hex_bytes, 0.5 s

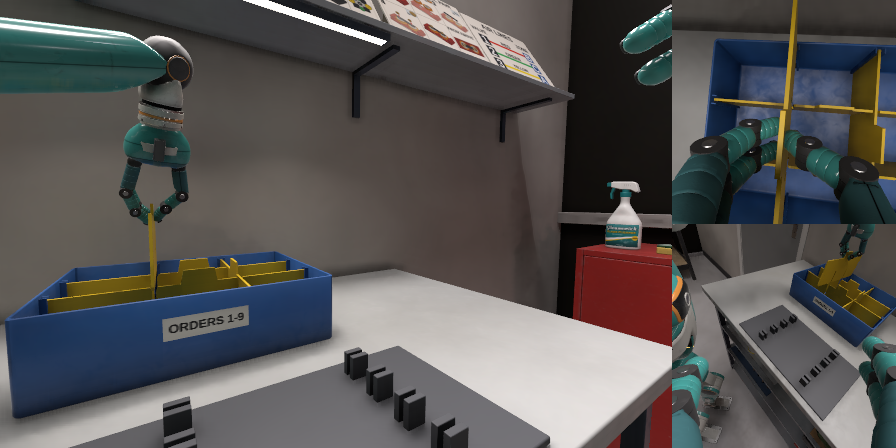R 193 -82 127, -82 52 25, 16 -20 97, 126, tips 0 -75 146, 12 74 147, -12 74 147. L -311 18 514, -27 93 25, 84 10 53, 0, tips 0 7 144, 12 -8 146, -12 -8 146. Base. Camera 236, 0 7 100, 100 0 0

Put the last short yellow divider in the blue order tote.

80080080080080080000080080080080080080080080080079580F8748018A27EFFF7800800800800800800800800800800800800
